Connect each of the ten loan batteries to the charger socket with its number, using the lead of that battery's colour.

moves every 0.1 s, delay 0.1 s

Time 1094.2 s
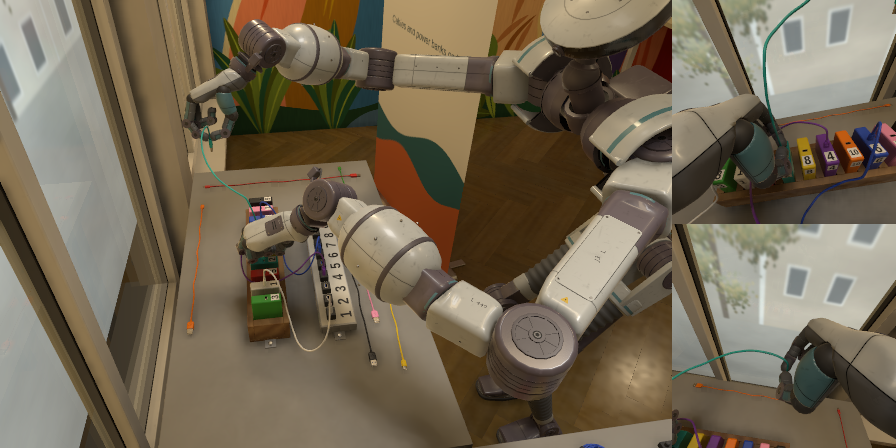C538 R426647514495592462400495501000t524545634i528567637m509555579e528641613 L459692466483593534595506532000t524453634i528433636m509444578e573656371

hold
hold
L500509500
L500510500t504474484i505525482
L500512500
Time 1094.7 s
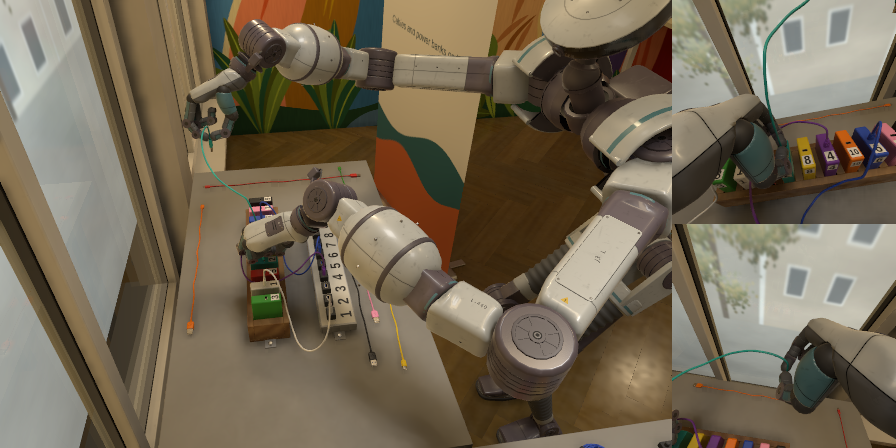C538 R426647515495592462400495501000t524545634i528567637m509555579e528641613 L459693466483593534595506532000t524453634i528433636m509444578e573657371

L500513500
hold
Lt505474484i505526481
hold
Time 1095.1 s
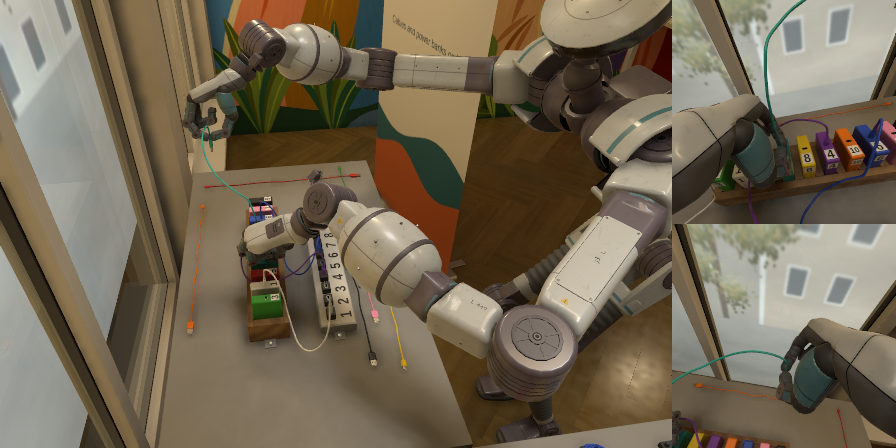C538 R426647515495592462400495501000t524545634i528567637m509555579e528641613 L459694466483593534595506532000t523453633i528433636m509444578e573657371

hold
L500505500t505475485i505525482m500500501
L500502500t503484490i503515488m500501504
L499501500t502499497i500500496m500501507
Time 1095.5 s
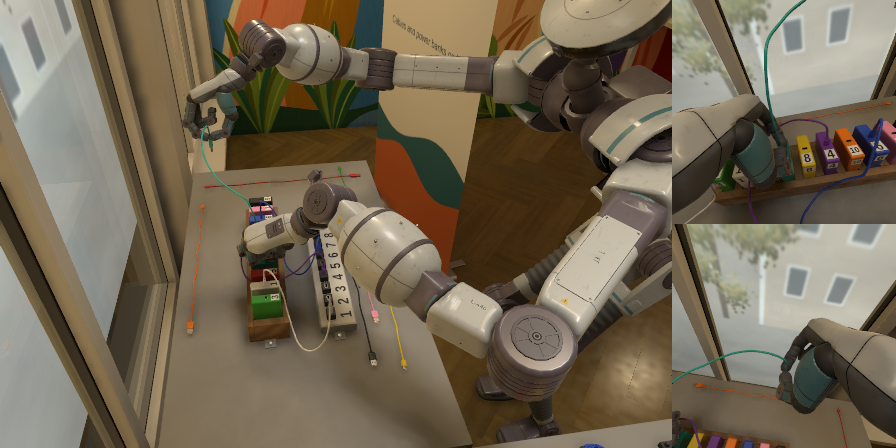C538 R426647514495592462400495501000t524545634i528567637m509555579e528641613 L459694466483593534595506532000t523453633i528433637m509444580e573657371

Lt501508500i499491499m500502511
Lt501509501i499489500m500501510
L501498499t500509502i498490501
L501487495t500504500i499496500m500500504
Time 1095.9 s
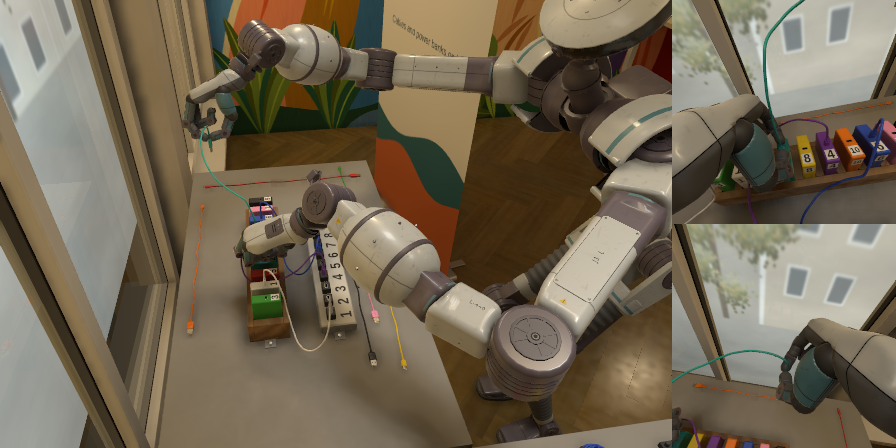C538 R426647514495592462400495501000t524545634i528567637m509555579e528641613 L459694466484593534595505532006t524461633i526422635m509446591e573657371

R502501499 L501475490t500501500i499500500
R513503491 L503463485t500499500i500501500e504480490
R525507481 L505458481e506477488
R534510473 L506456475i500501500e510476485
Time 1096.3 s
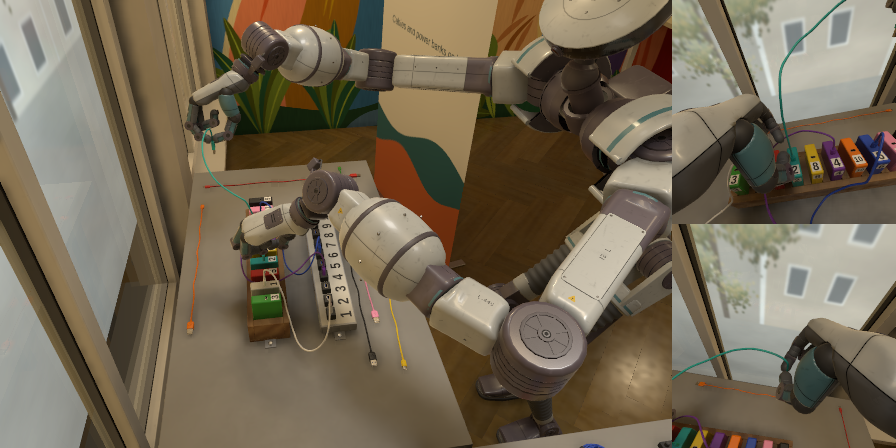C538 R431648511495592462400495501000t524545634i528567637m509555579e529643613 L460680460483593533595506532007t524461633i526422635m509446593e575650367

R539511470 L508460469
R541511468 L510468461
R541512467e499506496 L512478455
R541512467 L513486451
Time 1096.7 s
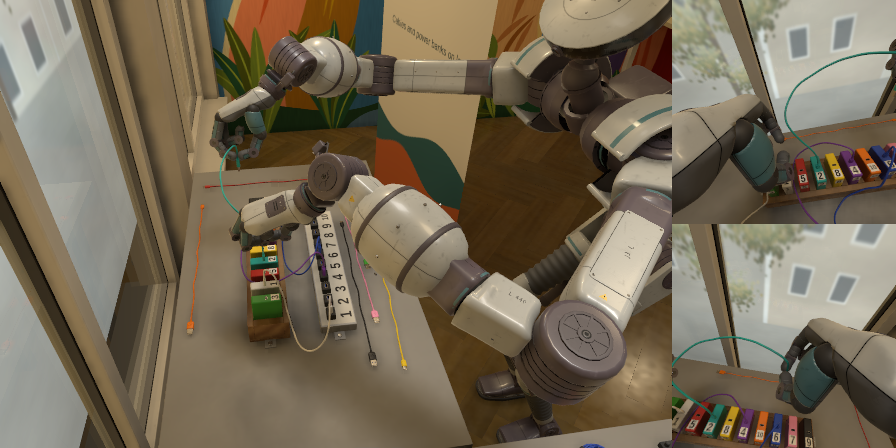C538 R448653498494592462400494502000t524545634i528567637m509555579e529646613 L464666444483593533595506532006t524461633i526423635m509446593e584643359

R542512467 L513491450e535491476
R542512467 L513494450e535491478
R541511468 L514495450e535493480
R541512468501500500500 L514496450e536494481
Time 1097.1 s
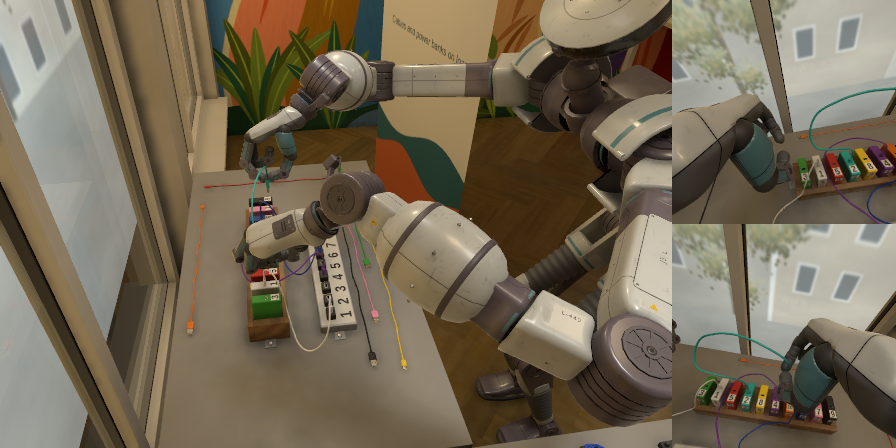C538 R466658484494592462400494502000t524545634i528567637m509555579e528649608 L470663423483593534595506532006t524461633i526423635m509446593e599640350

R542513468 L513496449
R541514468 L513495451
R539518468e494510478 L512496455
R535525470e495512478 L510497463
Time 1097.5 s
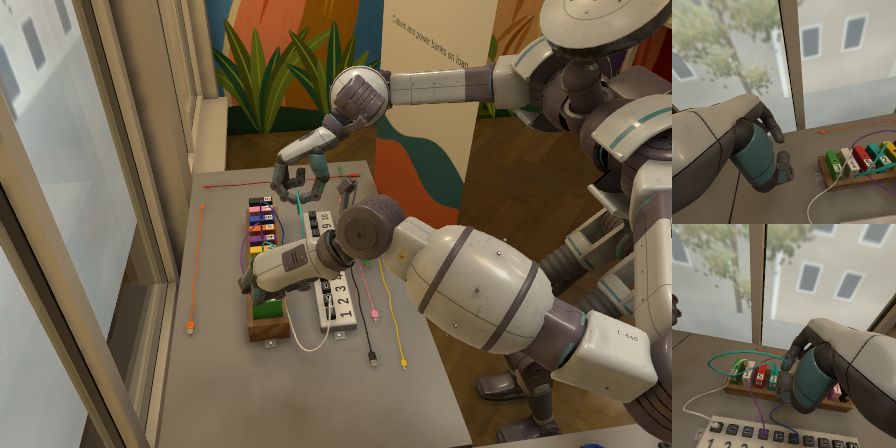C538 R483664470493592462400494502000t524545634i528567637m509555579e525654599 L476661402483593534595506532006t524461633i526423635m509446593e613638344

R529533474e498517480 L507498472
R521542478e502524484 L504499485
R514547483e505526489
R508549489e507526494
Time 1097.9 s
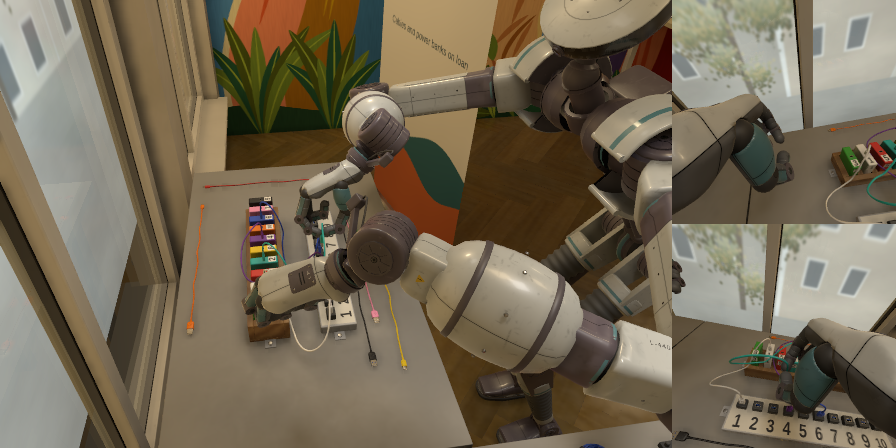C538 R493680461494593463400494502000t524545634i528567637m509555579e525663592 L478660395483593534595505532006t524461633i526423635m509446593e618637342

R503545492e507524498
R501537494e507519499
R501528495
R500513498
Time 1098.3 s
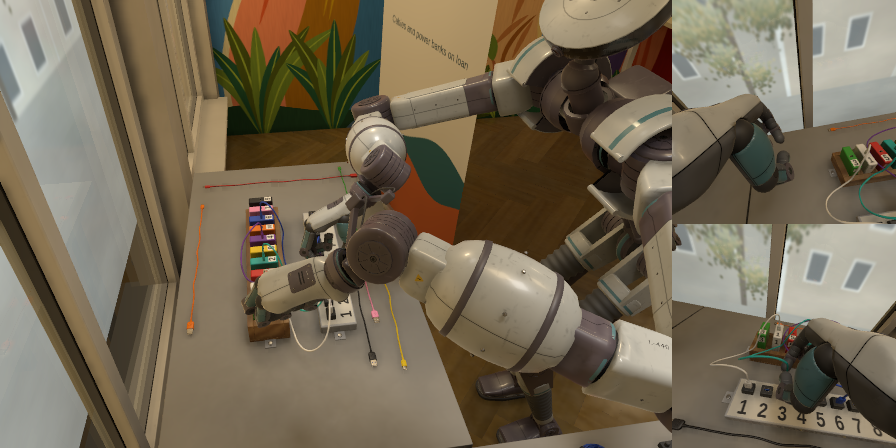C538 R494696458494593463400494502000t524545634i528567637m509555579e528671591 L478660395483593534595505532006t524461633i526423635m509446593e617637342

R500505500
hold
R500500500
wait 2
R500500500497500499500
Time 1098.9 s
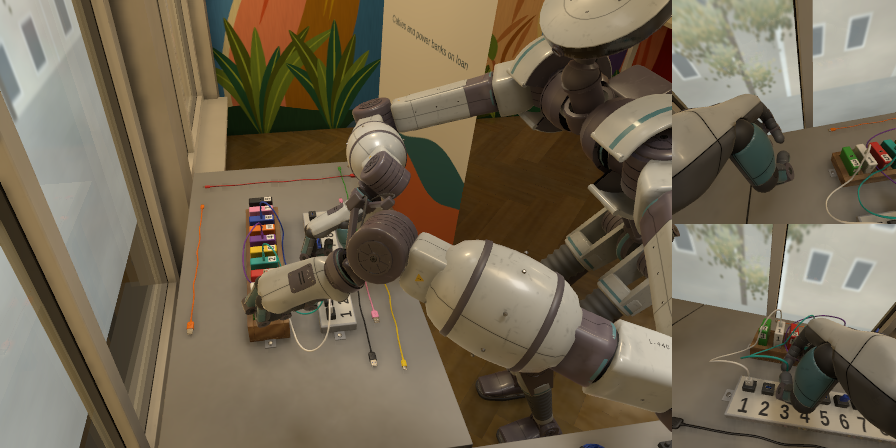C538 R494698458494593463400494502000t524545634i528567637m509555579e529672591 L478660395483593534595505532006t524461633i526423635m509446593e617637342

R500500500493499499500
R500500500492499499500
R501500500493500499500
hold
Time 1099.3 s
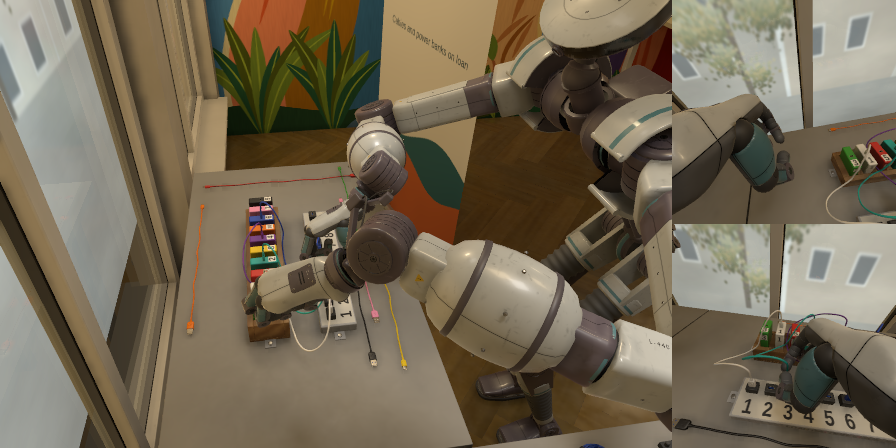C538 R494697457496589454400496502000t524545634i528567637m509555579e531675594 L478660395483593534595505532006t524461633i526423635m509446593e617637342

hold
hold
hold
R500499501502500500500
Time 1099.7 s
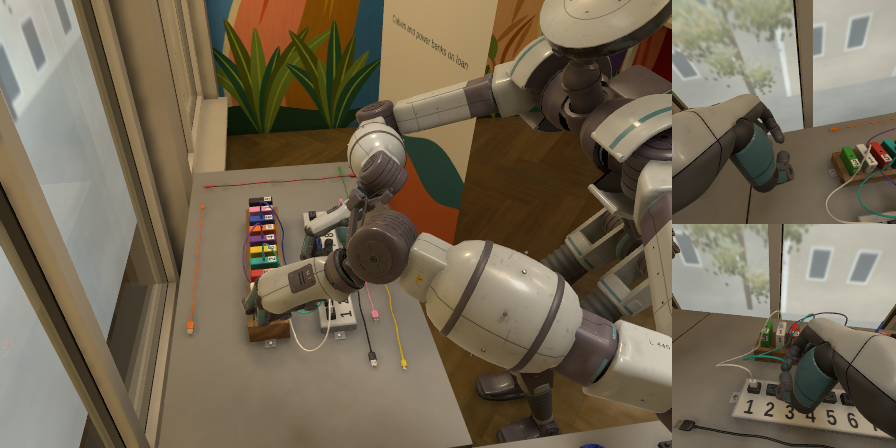C538 R494697457496588453400496502000t524545634i528567637m509555579e531675595 L478660395483593534595505532006t524461633i526423635m509446593e617637342

R500498501505500500500
R499497501506500501500
R499497501505500501500
hold
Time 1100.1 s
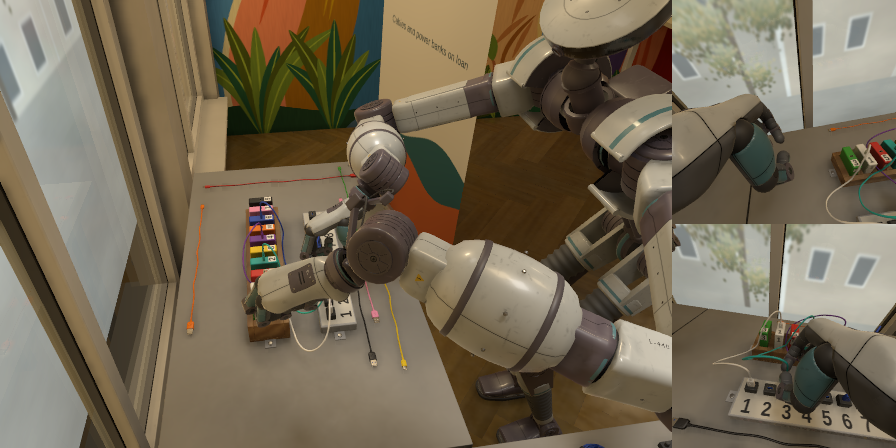C538 R494696458495591459400495501000t524545634i528567637m509555579e530673592 L478660395483593534595505532006t524461633i526423635m509446593e617637342

R500500500501500500500
hold
R500500500
hold
R501501496
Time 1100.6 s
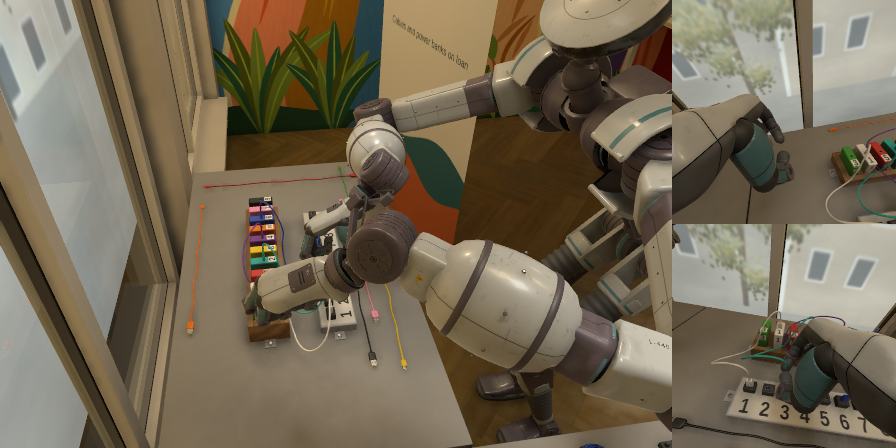C538 R494696458495592460400495501000t524545634i528567637m509555579e529673592 L478660395483593534595505532006t524461633i526423635m509446593e617637342

R502504490
R502506487501501500500
R502506487
R501506489
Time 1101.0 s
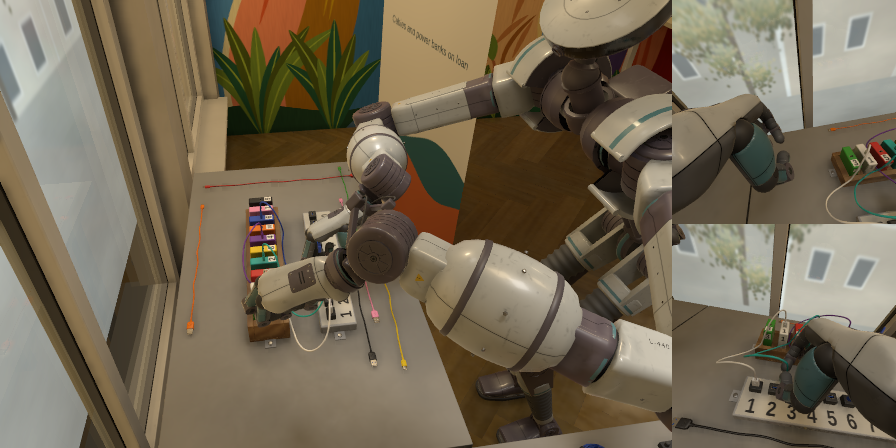C538 R495698453495592461400495502000t524545634i528567637m509555579e529674587 L478660395483593534595505532006t524461633i526423635m509446593e617637342

R501507493
R500507497
R500507499
R500508500
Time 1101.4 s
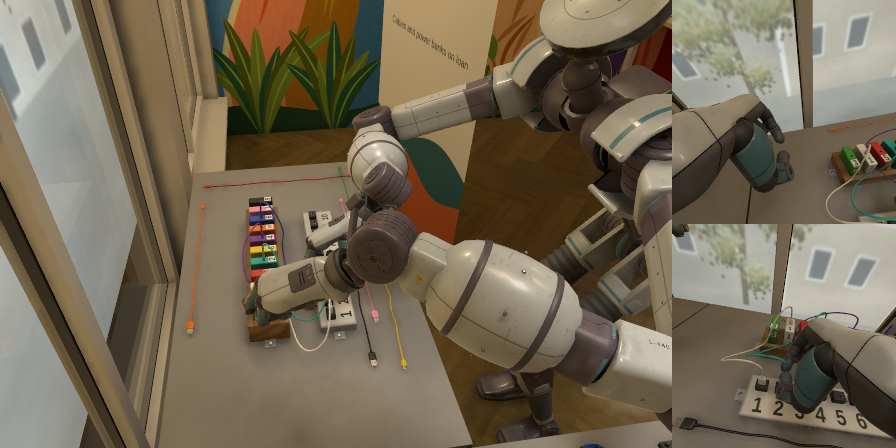C538 R495701452495592461400495502000t524545634i528567637m509555579e529676585 L478660395483593534595505532006t524461633i526423635m509446593e617637342

R500508500
R500507500
R500506500
R500505500
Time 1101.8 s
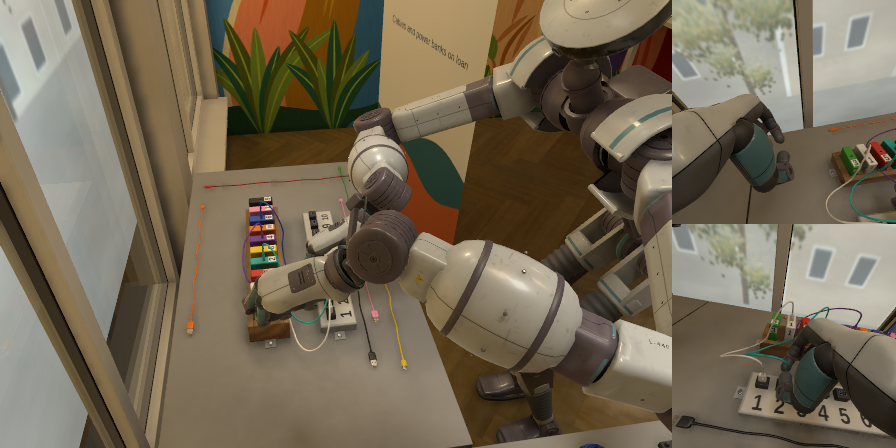C538 R495704451495592461400495502000t524545634i528567637m509555579e530678585 L478660395483593534595505532006t524461633i526423635m509446593e617637342

R500505500
R500504500
hold
hold
hold
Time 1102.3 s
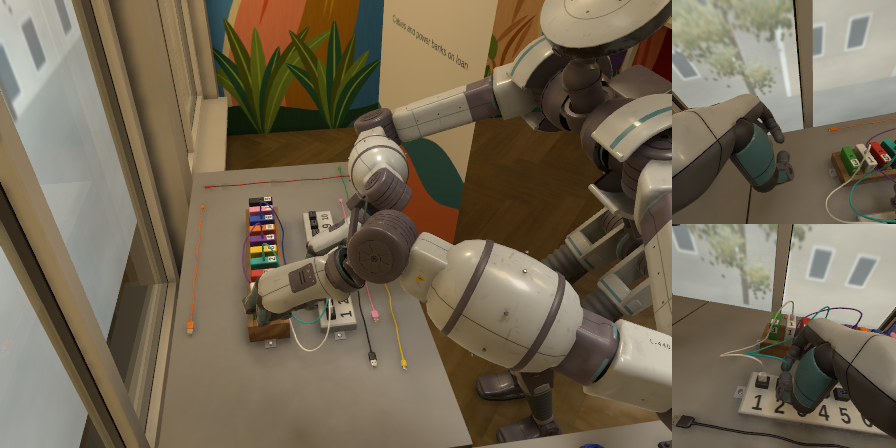C538 R495704451494592461400495502000t524545634i528567636m509555579e530678585 L478660395483593534595505532006t524461633i526423635m509446593e617637342

hold
hold
R500505500
R500506500
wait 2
R500507500
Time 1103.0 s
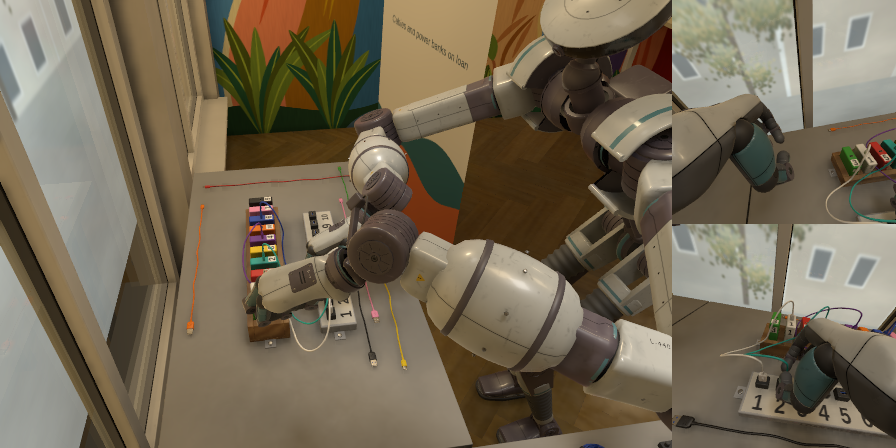C538 R495704451494592461400495502000t524545634i528567636m509555579e530678585 L478660395483593534595505532006t524461633i526423635m509446593e617637342

hold
hold
hold
R499498501
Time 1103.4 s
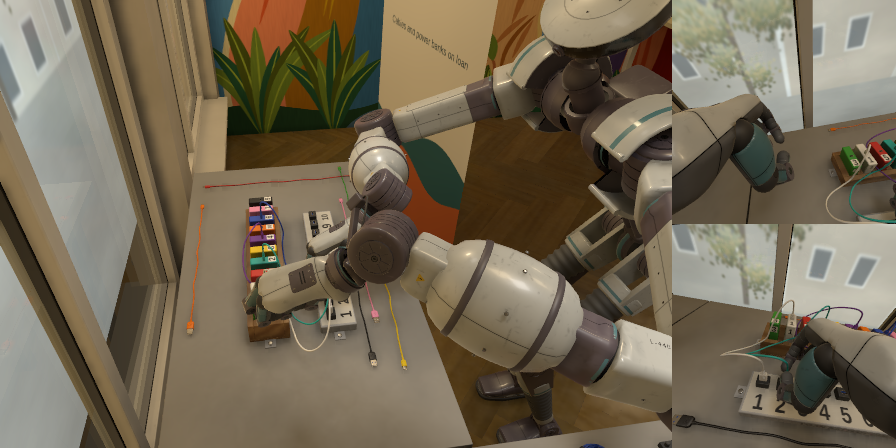C538 R495705451494592461400495502000t523546633i528567637m509555579e530678585 L478660395483593534595505532006t524461633i526423635m509446593e617637342

R500497501
R500497499
hold
hold
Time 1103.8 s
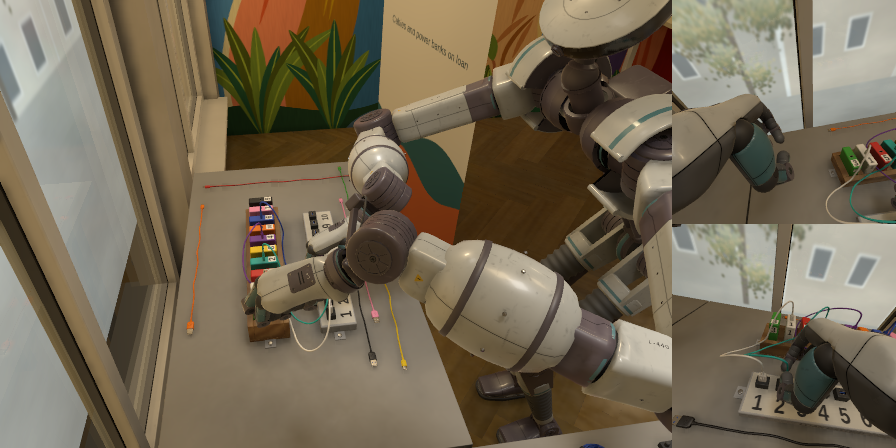C538 R495704451495592461400495502000t523546634i528567637m509555579e530678585 L478660395483593534595505532006t524461633i526423635m509446593e617637342

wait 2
R500501500
R500503500
R500504500
R500504500
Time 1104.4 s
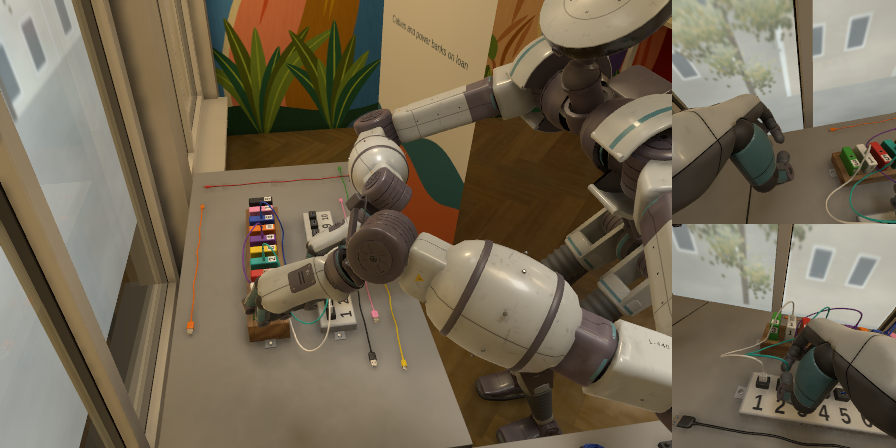C538 R495704451495592461400495502000t523546634i528567637m509555579e530678585 L478660395483593534595505532006t524461633i526423635m509446593e617637342

R500505500
hold
hold
hold
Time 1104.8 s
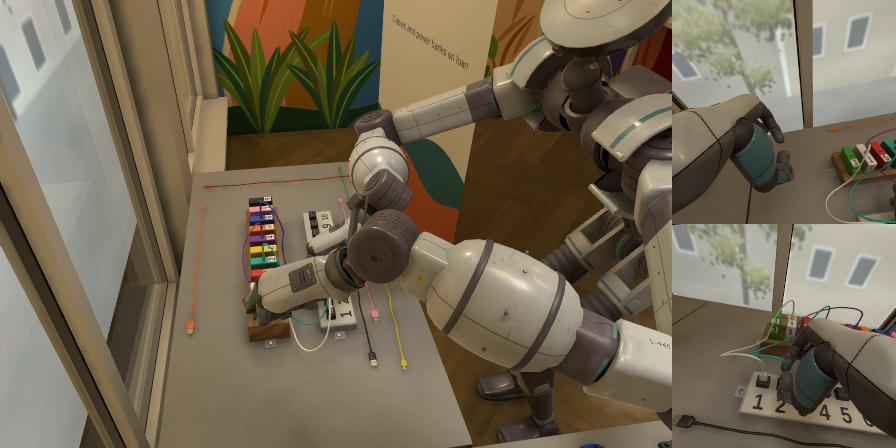C538 R495705451494592461400495502000t523546633i528567637m509555579e530679585 L478660395483593534595505532006t524461633i526423635m509446593e617637342

hold
hold
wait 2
R500498500
R500497500
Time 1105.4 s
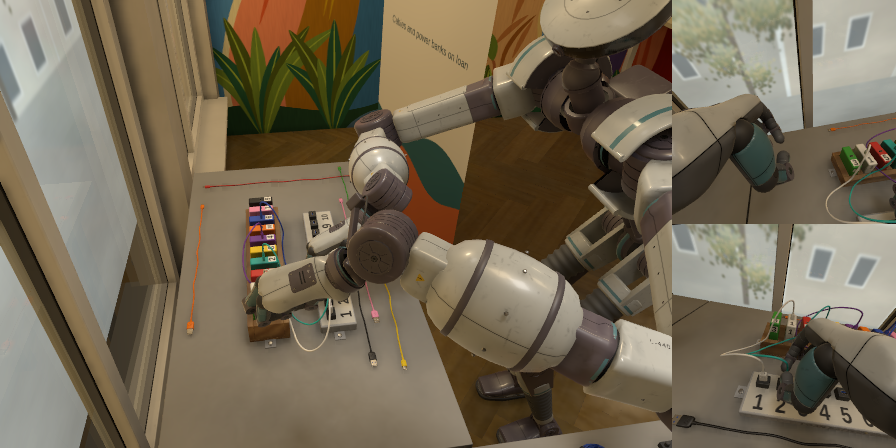C538 R495705451494592461400495502000t523546633i528567637m509555579e530679585 L478660395483593534595505532006t524461633i526423635m509446593e617637342

R500497500
R501499502
hold
hold
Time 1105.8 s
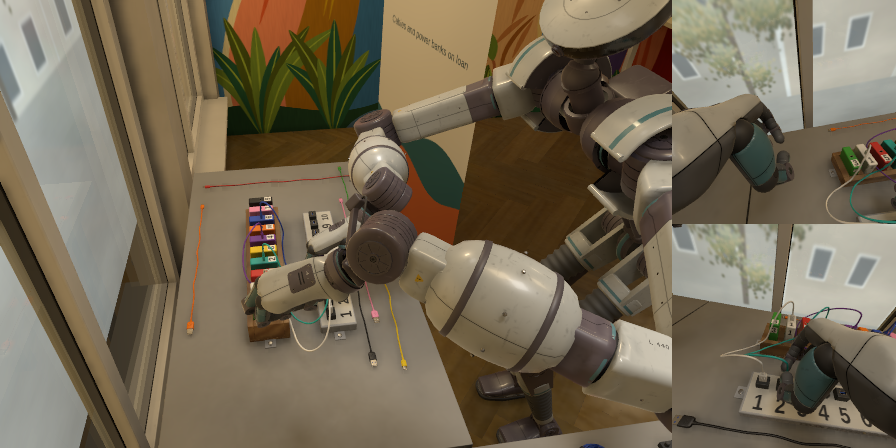C538 R496704452495592461400495502000t523546634i528567637m509555579e530678585 L478660395483593534595505532006t524461633i526423635m509446593e617637342

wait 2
R499501500
R500503500
R500505500
R500505500
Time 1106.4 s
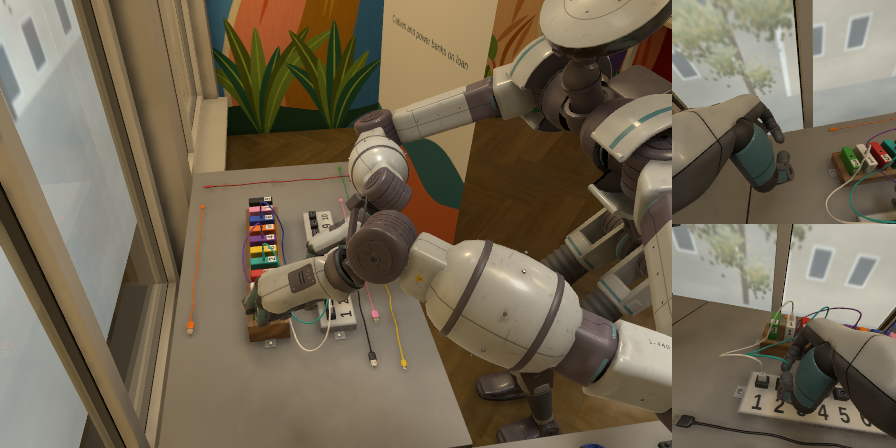C538 R495704452495592461400495502000t523546633i528567637m509555579e530679585 L478660395483593534595505532006t524461633i526423635m509446593e617637342

R500505500
hold
hold
hold
hold
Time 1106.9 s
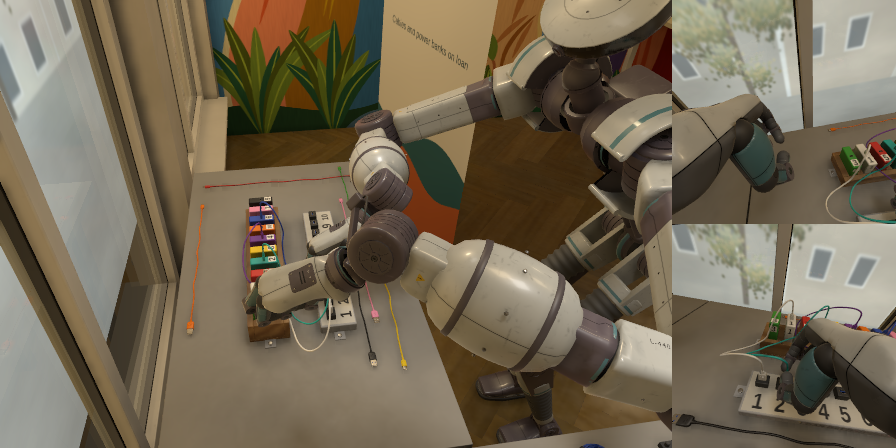C538 R495705452494592461400495502000t523546633i528567637m509555579e531679585 L478660395483593534595505532006t524461633i526423635m509446593e617637342

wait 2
R500499500
R500497500
R500497499
R501499499
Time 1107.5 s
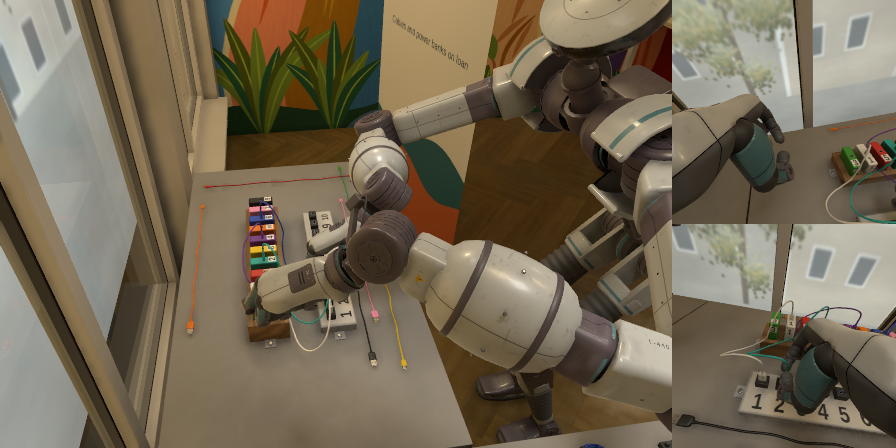C538 R495704452495592461400495502000t523546634i528567637m509555579e530679585 L478660395483593534595505532006t524461633i526423635m509446593e617637342

R501499499
hold
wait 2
R500501500
R500503500
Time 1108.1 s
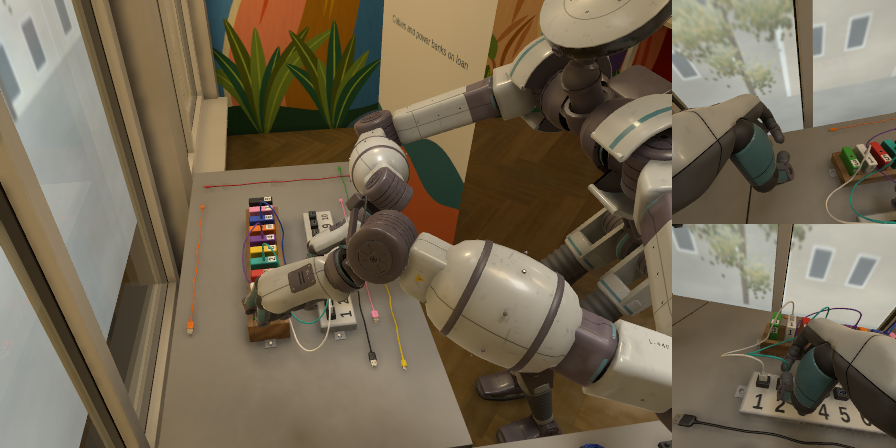C538 R496704451495592461400495502000t523546634i528567637m509555579e530679585 L478660395483593534595505532006t524461633i526423635m509446593e617637342

R500504500
R500505500
R500505500
R501506500
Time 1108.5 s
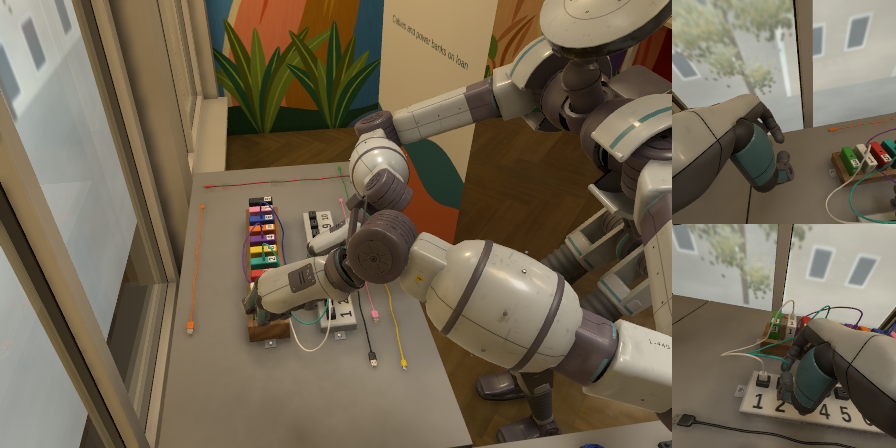C538 R496705451494592461400495502000t523546633i528567637m509555579e531680585 L478660395483593534595505532006t524461633i526423635m509446593e617637342

hold
R500505500
hold
hold
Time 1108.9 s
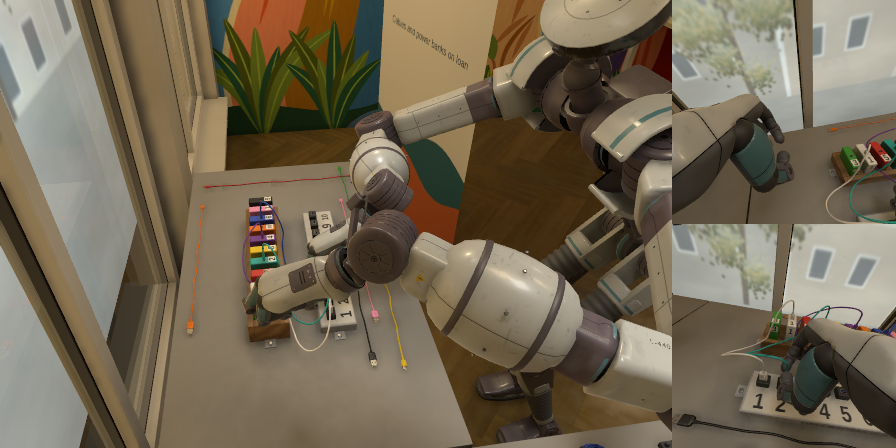C538 R496705451494592461400495502000t523546633i528567637m509555579e531680585 L478660395483593534595505532006t524461633i526423635m509446593e617637342

hold
hold
R500499500
R500497500
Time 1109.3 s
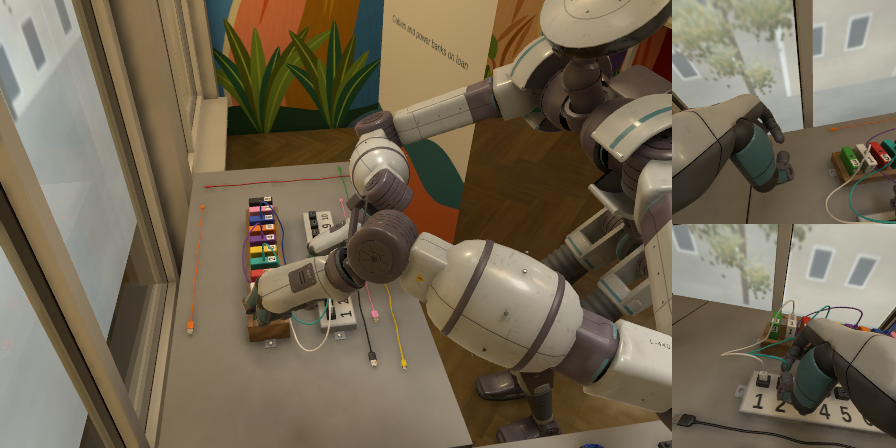C538 R496704451494592461400495502000t523546634i528567637m509555579e531680585 L478660395483593534595505532006t524461633i526423635m509446593e617637342

R499497500
R499499500
R499499500
hold
hold
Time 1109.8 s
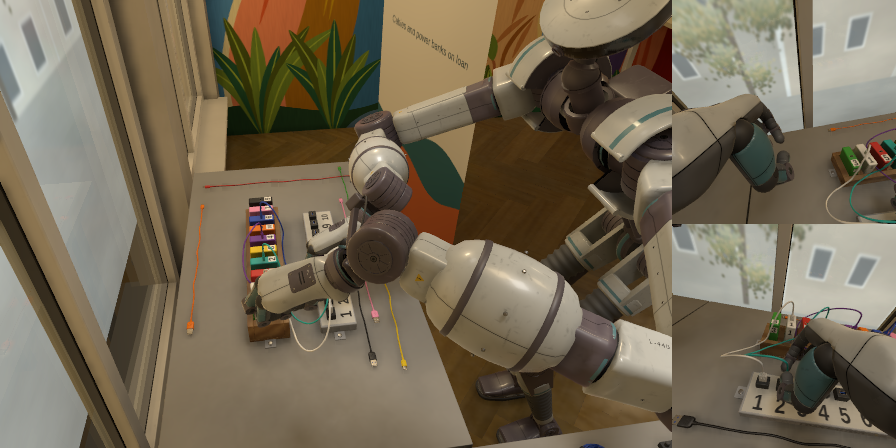C538 R495704451495592461400495502000t523546634i528567637m509555579e531679585 L478660395483593534595505532006t524461633i526423635m509446593e617637342

hold
R500501500
R500503500
R500505500
R500505500
R500505500
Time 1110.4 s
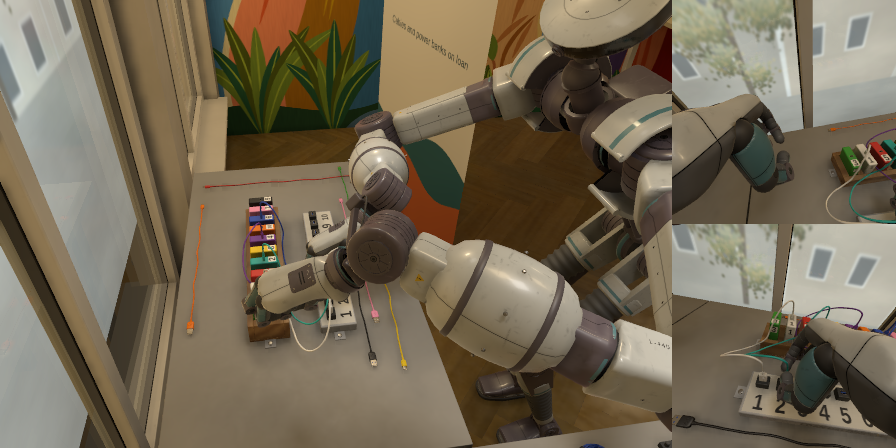C538 R495704451495592461400495502000t523546633i528567637m509555579e531680585 L478660395483593534595505532006t524461633i526423635m509446593e617637342

hold
hold
hold
hold
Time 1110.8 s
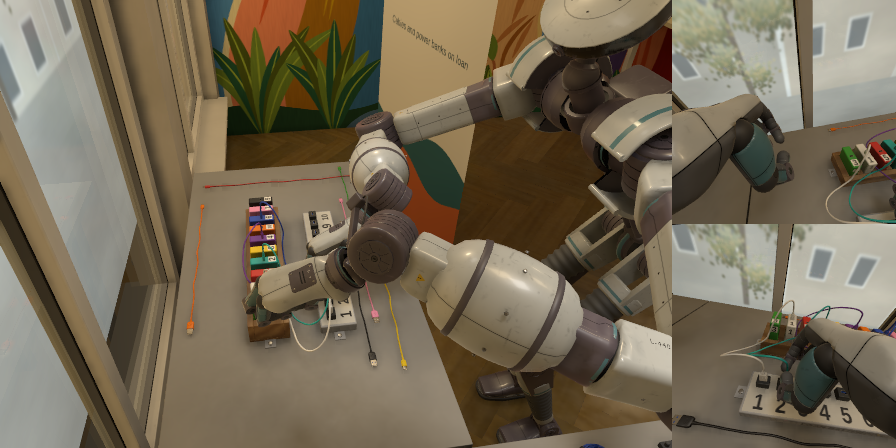C538 R495705451494592461400495502000t523546633i528567637m509555579e531680585 L478660395483593534595505532006t524461633i526423635m509446593e617637342

hold
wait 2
R499499500
R500497500
R500498498
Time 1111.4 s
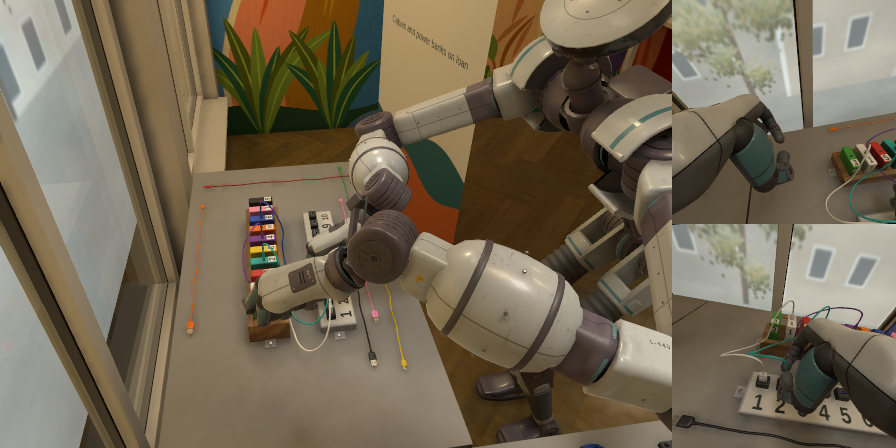C538 R495704451495592461400495502000t523546634i528567637m509555579e531680584 L478660395483593534595505532006t524461633i526423635m509446593e617637342

R501499497
hold
hold
hold
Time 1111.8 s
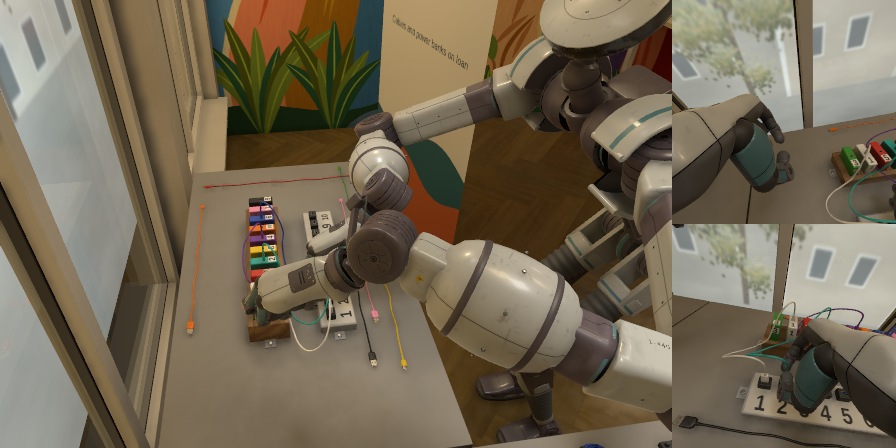C538 R495704450495592461400495502000t523546634i528567637m509555579e531680584 L478660395483593534595505532006t524461633i526423635m509446593e617637342

R500501500
R500503500
R501505500
R500505500
R500506500
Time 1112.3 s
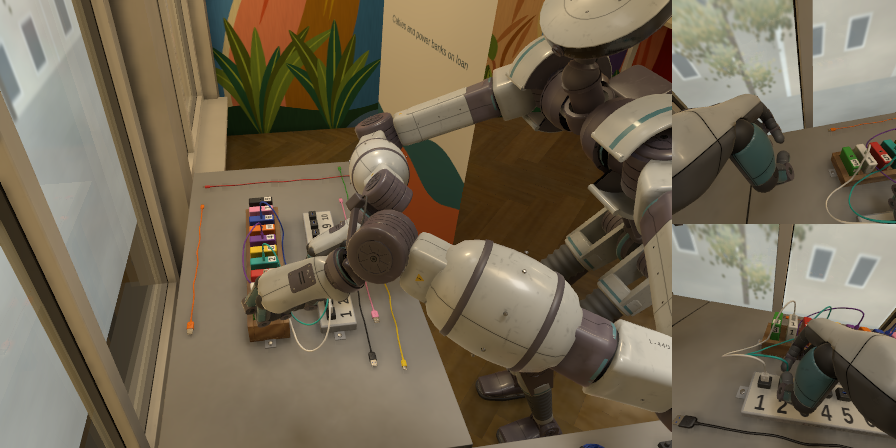C538 R495704450494592461400495502000t523546633i528567637m509555579e531681584 L478660395483593534595505532006t524461633i526423635m509446593e617637342

R500505500
hold
hold
R500505500500500500500
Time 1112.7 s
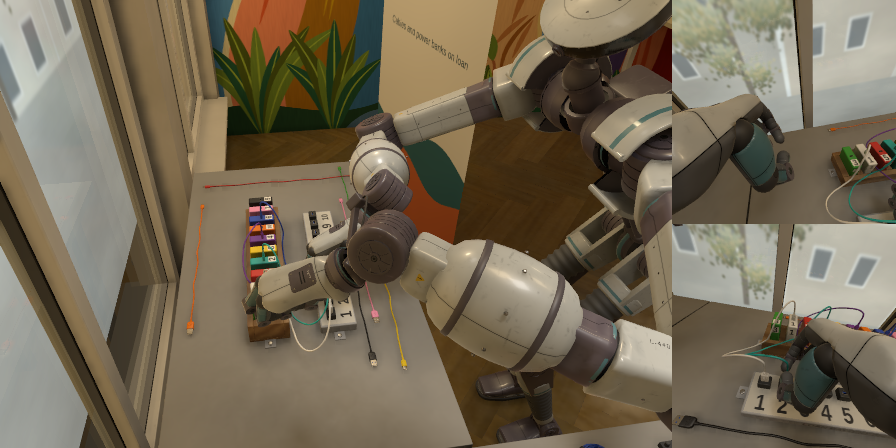C538 R495704450494592461400495502000t523546633i528567637m509555579e531681584 L478660395483593534595505532006t524461633i526423635m509446593e617637342

hold
hold
hold
R500499500
R500498500
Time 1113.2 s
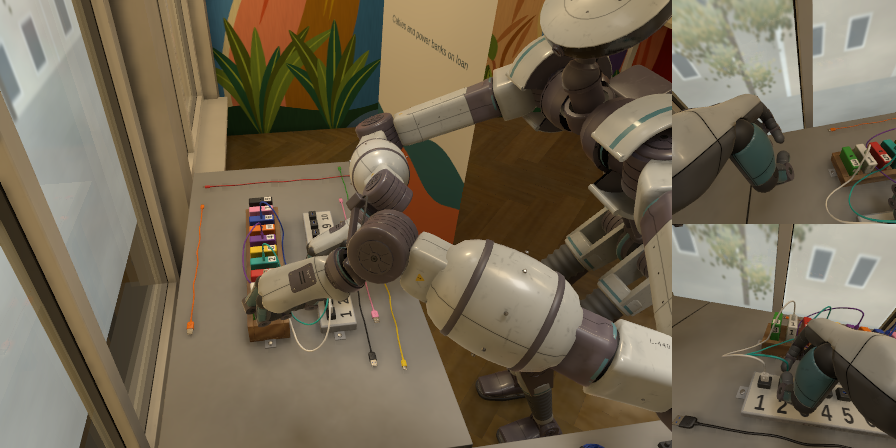C538 R495704451494592461400495502000t523546634i528567637m509555579e531681584 L478660395483593534595505532006t524461633i526423635m509446593e617637342

R500498502
R500499505
R500500505
L500500500
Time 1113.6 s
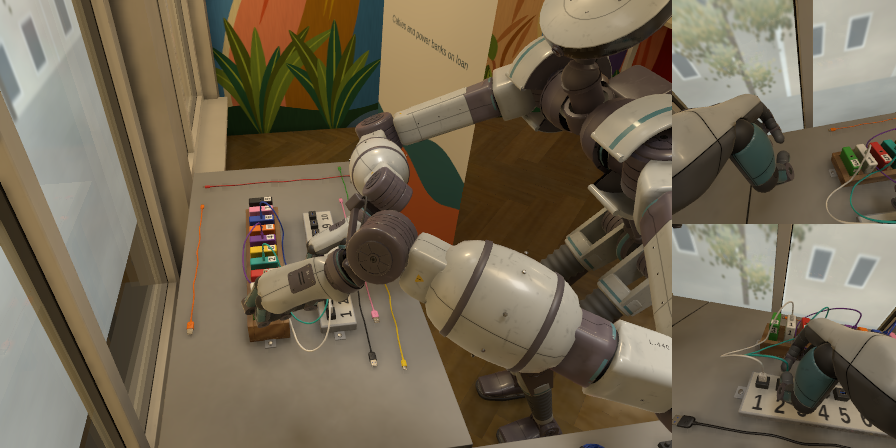C538 R495704452494592461400495502000t523546634i528567637m509555579e531681585 L478660395483593534595505532006t524461633i526423635m509446593e617637342

hold
hold
hold
R500502500
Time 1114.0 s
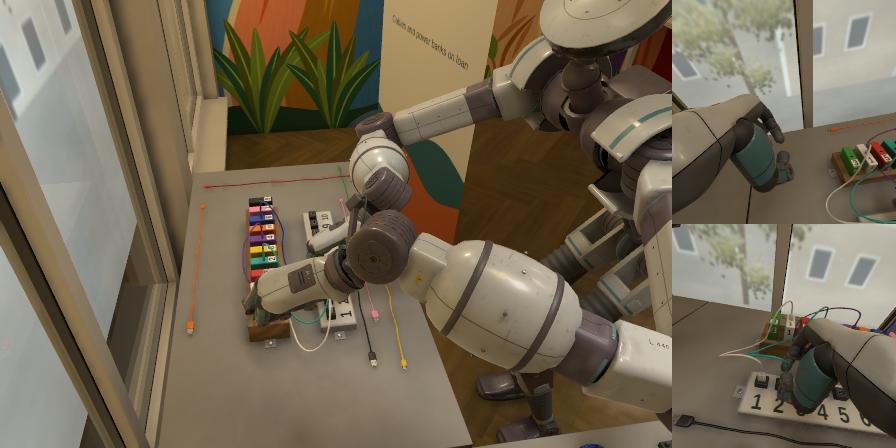C538 R495704452494592461400495502000t523546634i528567637m509555579e531681585 L478660395483593534595505532006t524461633i526423635m509446593e617637342

R500504500
R500505500
R500505500
hold
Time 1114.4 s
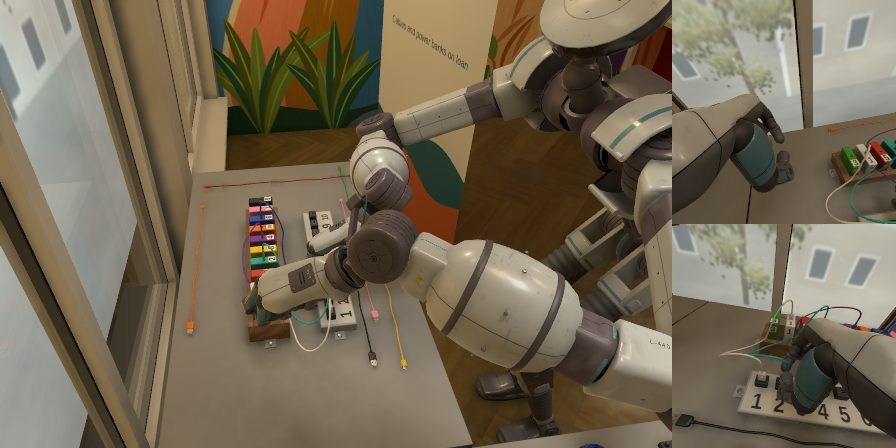C538 R495704452494592461400494502000t523546633i528567637m509555579e532681585 L478660395483593534595505532006t524461633i526423635m509446593e617637342

hold
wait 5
R500498500
R500497500
R500497498
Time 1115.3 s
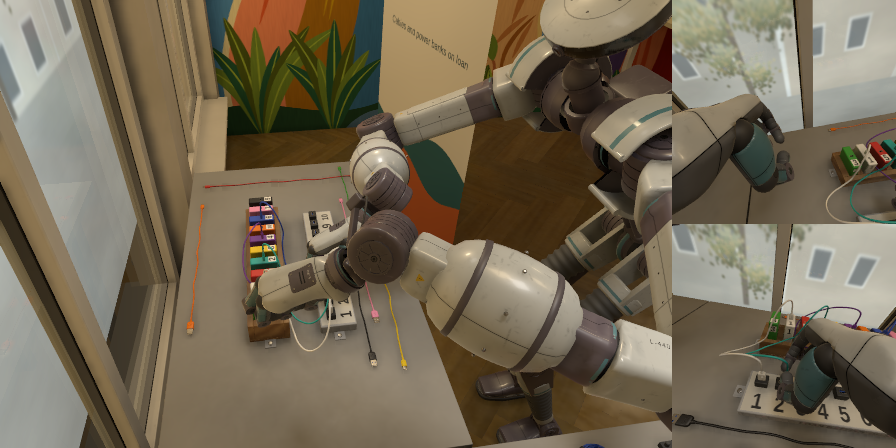C538 R495704452494592461400495502000t523546634i528567637m509555579e531681585 L478660395483593534595505532006t524461633i526423635m509446593e617637342

R501499496
R502499497
hold
hold
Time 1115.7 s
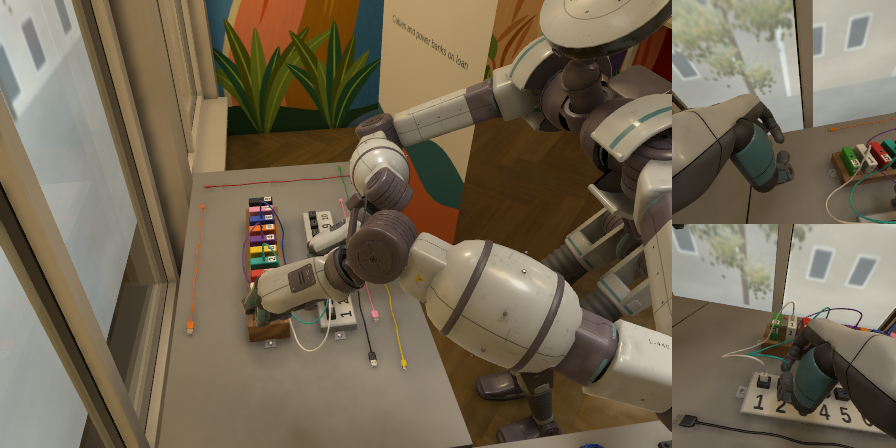C538 R496704451494592461400495502000t523546634i528567637m509555579e531681584 L478660395483593534595505532006t524461633i526423635m509446593e617637342

hold
R499501500
R500503500
R500504500
R500504500
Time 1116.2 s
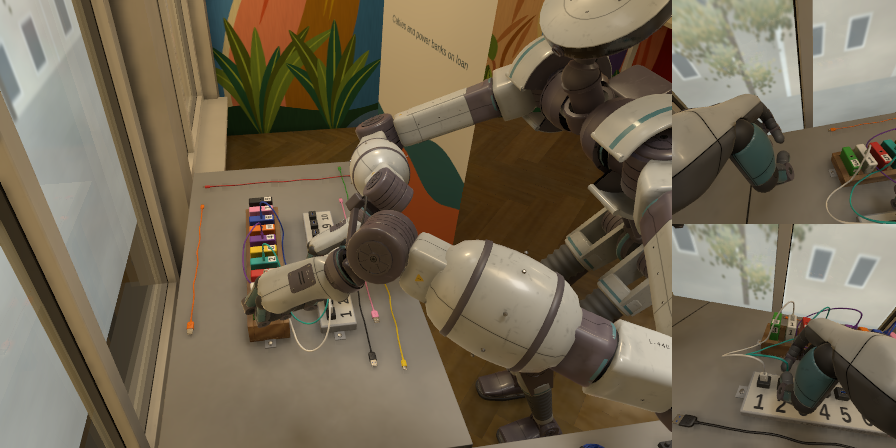C538 R496704451494592461400495502000t523546633i528567637m509555579e532682584 L478660395483593534595505532006t524461633i526423635m509446593e617637342

R500505500
hold
hold
hold
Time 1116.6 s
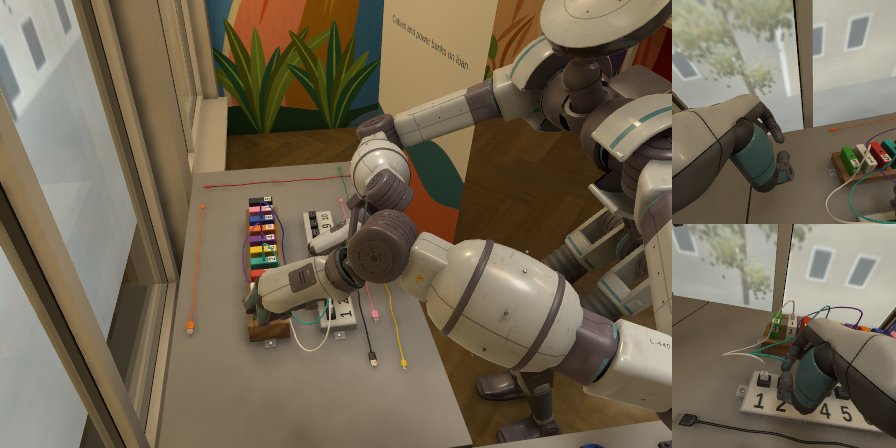C538 R496704451494592461400495502000t523546633i528567637m509555579e532682584 L478660395483593534595505532006t524461633i526423635m509446593e617637342

hold
R500504500
hold
hold
R500499500
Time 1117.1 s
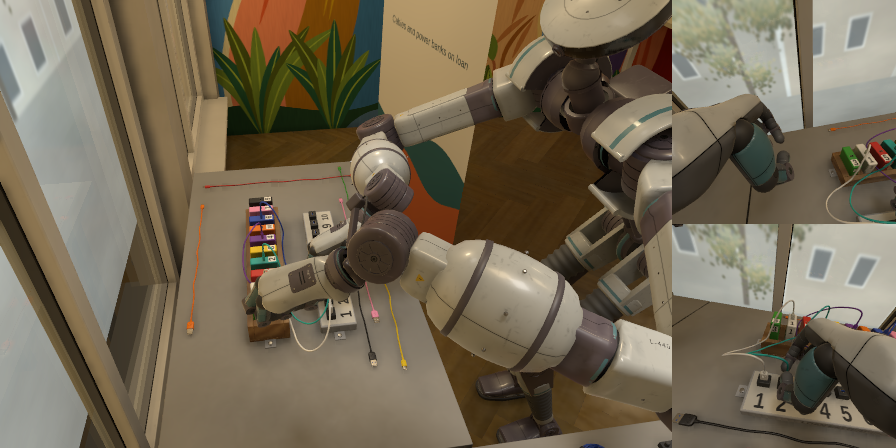C538 R496704451494592461400495502000t523546633i528567637m509555579e532682584 L478660395483593534595505532006t524461633i526423635m509446593e617637342

R499497500
R498497498
R497499498
hold
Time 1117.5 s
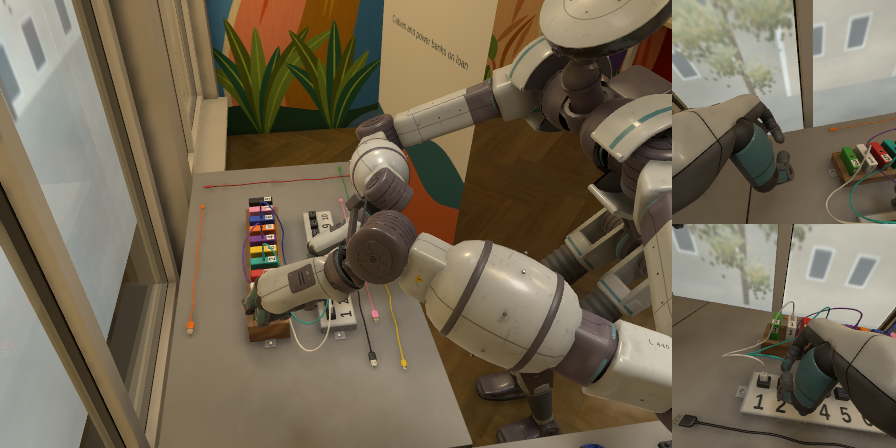C538 R495704451494592461400495502000t523546633i528567637m509555579e531682583 L478660395483593534595505532006t524461633i526423635m509446593e617637342

hold
hold
hold
R499502500
R499504500
